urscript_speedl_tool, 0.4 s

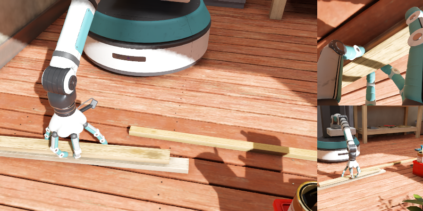R -245 709 686, 0 100 1, -9 1 -100, 42, tips 0 -29 145, 91 -32 144, 16 24 145, -16 24 146, -91 -32 144. Camera 753, 2 62 79, 100 -3 0

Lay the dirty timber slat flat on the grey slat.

speedl(in_tool([0.000, 0.002, 0.018, 0.00, 0.00, 0.00]), a=5)
rq_move(211)
set_thumb([0.000, 0.000, 0.000])
set_index([0.000, 0.000, 0.000])
set_middle([0.003, 0.000, 0.000])
set_ring([-0.003, 0.000, 0.000])
set_little([0.000, 0.000, 0.000])
